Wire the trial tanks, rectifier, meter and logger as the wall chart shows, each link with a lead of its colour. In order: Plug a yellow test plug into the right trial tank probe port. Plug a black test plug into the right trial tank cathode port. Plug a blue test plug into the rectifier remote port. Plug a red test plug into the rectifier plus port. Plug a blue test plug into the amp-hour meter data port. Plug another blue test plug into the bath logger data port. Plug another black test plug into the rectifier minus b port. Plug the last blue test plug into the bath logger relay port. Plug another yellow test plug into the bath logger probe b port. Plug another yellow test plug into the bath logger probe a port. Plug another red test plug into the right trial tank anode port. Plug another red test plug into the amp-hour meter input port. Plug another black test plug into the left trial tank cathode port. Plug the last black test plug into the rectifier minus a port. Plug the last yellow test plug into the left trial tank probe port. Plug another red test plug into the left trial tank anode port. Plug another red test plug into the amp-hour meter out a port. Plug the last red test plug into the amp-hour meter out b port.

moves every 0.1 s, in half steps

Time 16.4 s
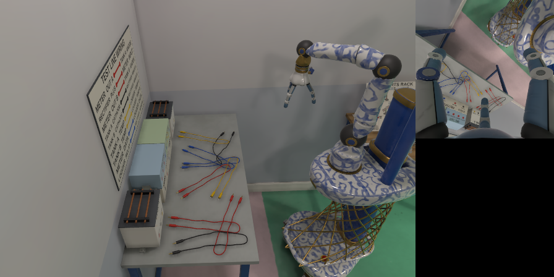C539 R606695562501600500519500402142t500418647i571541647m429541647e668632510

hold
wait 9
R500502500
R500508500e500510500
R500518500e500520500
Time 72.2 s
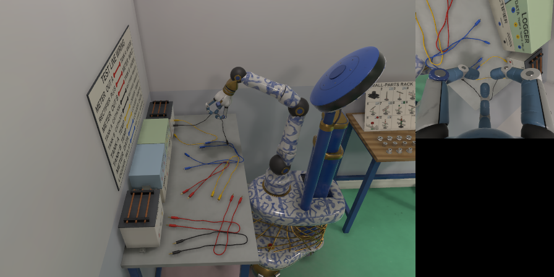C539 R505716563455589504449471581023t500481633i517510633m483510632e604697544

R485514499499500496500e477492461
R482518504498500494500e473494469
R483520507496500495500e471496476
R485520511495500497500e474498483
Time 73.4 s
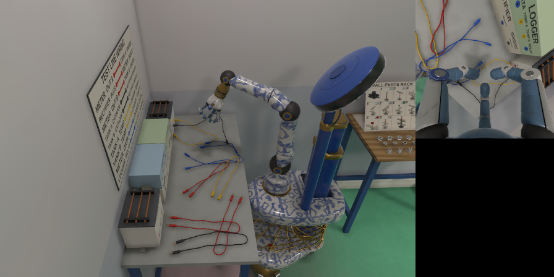C539 R497725567460591497448479583023t500481633i517510633m483510632e591695535

hold
R500502500500502500500
R492514496501508502500
R483530493499516503500
R473554488499530504500
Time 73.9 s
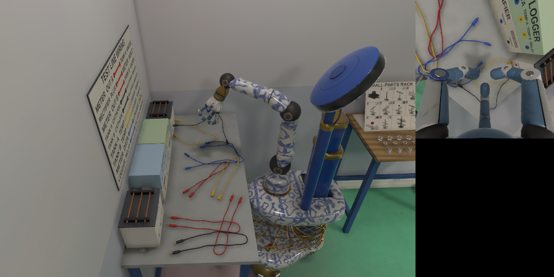C539 R495729567459591500453479586023t500481633i517510633m483510632e592695535

R464572484500540506500
R458578482500544506500
R457582482502546506500
R456584480502546508500
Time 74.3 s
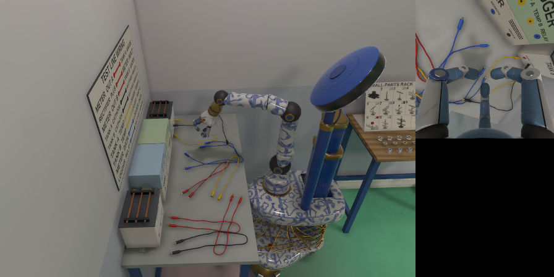C539 R488743564458590512480478595023t500481633i517510633m483510632e591695534

R457584478502546508500
R458586480502546508500
R457584482504544507500
R460576487504536505500
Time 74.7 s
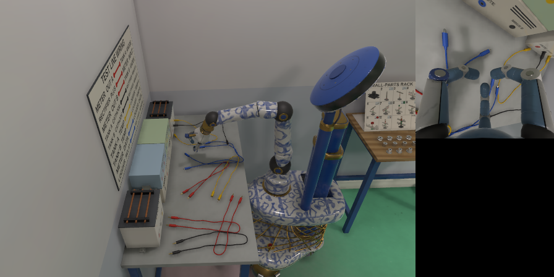C539 R478762561461587529515476596023t500481633i517510633m483510632e581695536

R467568494501526504500
R479548500501516504500
R488530502503508501500
R494514502
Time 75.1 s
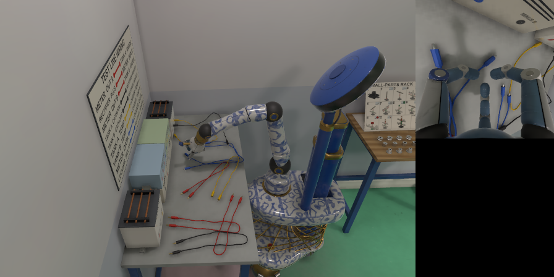C539 R472775560464586537533475591023t500481633i517510633m483510632e571697538

hold
hold
hold
hold
R493506504500502500500
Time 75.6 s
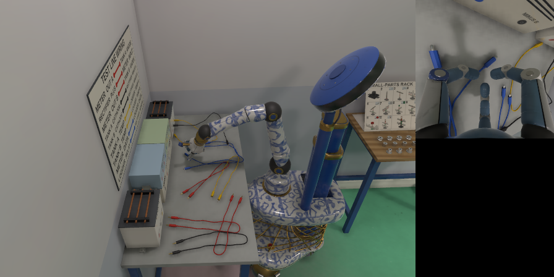C539 R471776560464586537533474591023t500481633i517510633m483510632e571697539

R485514507
R480522511500502500500
R481524514
R488524514501502502500
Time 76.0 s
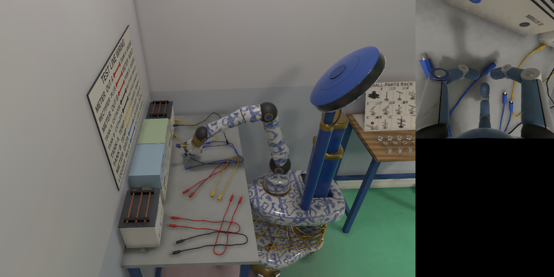C539 R468780562465586538534474590023t500481633i517510633m483510632e565699540

R495522512
R500514506
hold
hold
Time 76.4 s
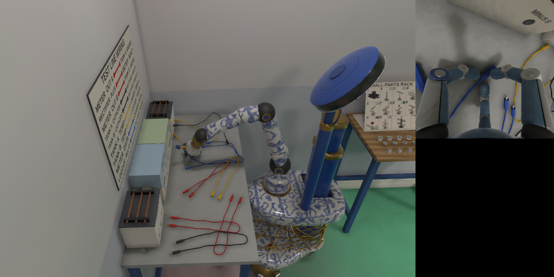C539 R467784564465585538535474590023t500481633i517510633m483510632e564699541

hold
hold
R501502502
R501504504
R501506504
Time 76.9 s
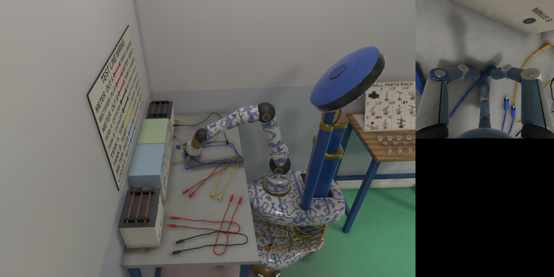C539 R467784565465585538535474590023t500481633i517510633m483510632e564699541

R501508504
R501508504
R503506503
R500500500
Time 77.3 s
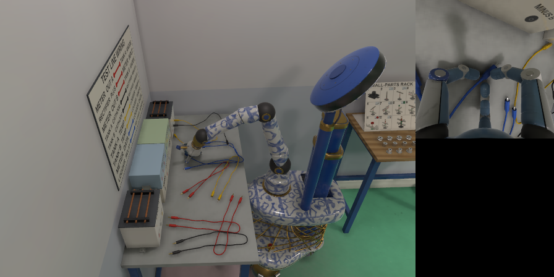C539 R468785565465585538535474590022t500481632i517510633m484510632e564699541

hold
Rm499500501
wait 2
R500500500m499499501
Rt500505500i495497499m504497500
Ri495497500
Rm504497500
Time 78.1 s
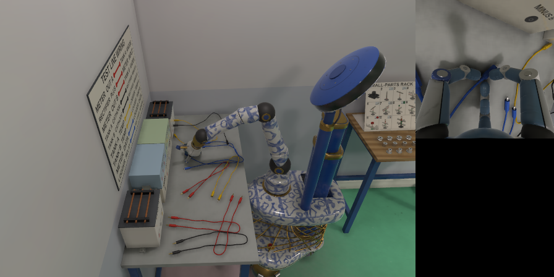C539 R467785565465585538535474590015t500485632i514508633m486508633e564699541

Rt500504500i496498500m504497500
Rt500504500i500500499m504498500
Rt500504500i500500499m504498500
Rt500504500m505498500
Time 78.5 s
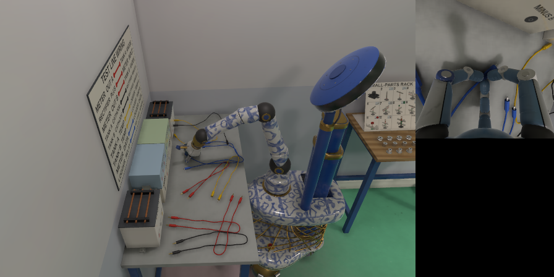C539 R467785565465585538535474590008t500489633i513507632m491506633e564699541

Rt500500499m501499499
Rt500502498i496498498m503497497
Rt500504496i493496496m506495494
Rt500505497i493496496m507495494
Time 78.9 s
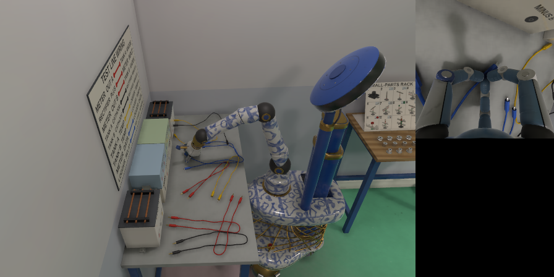C539 R467785565465585538535474590006t500489632i511506631m492506633e564699541

Ri495497498
Rt500505496i498499500
R500502500t500506496i497498499m507495494
R500504500
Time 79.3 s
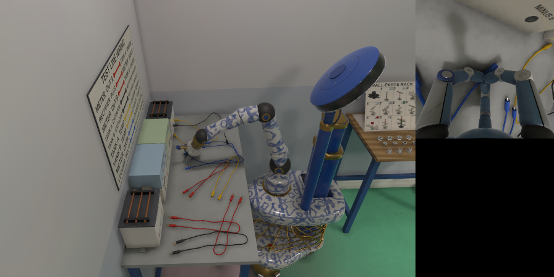C539 R467785565465585538535474590002t500490632i507504629m492506632e564699541

Rm508494494
hold
Rt500507496i496498498m509493493
R500496500t500508495i495497497m510493492
